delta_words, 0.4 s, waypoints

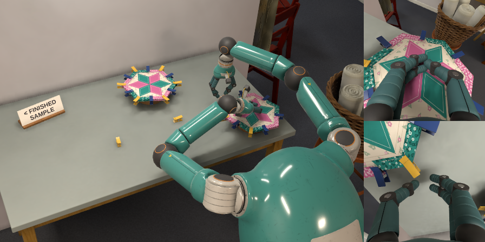R 232 1311 1646, 0 100 0, -98 0 -21, 21, tips 0 -19 146, 12 19 147, -12 18 146. L 358 1297 1540, 57 55 61, 77 -12 -62, 0, tips 0 7 144, 12 -2 146, -12 0 142. Base. Camera 2182, 3 67 74, 100 -5 0

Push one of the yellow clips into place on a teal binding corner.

R right 18 down 1 near 13 ccw 1t500499500i500500500m500500500 L down 14 tipnear 1 tipleft 1t500500500i500500500m500494505 B500500500
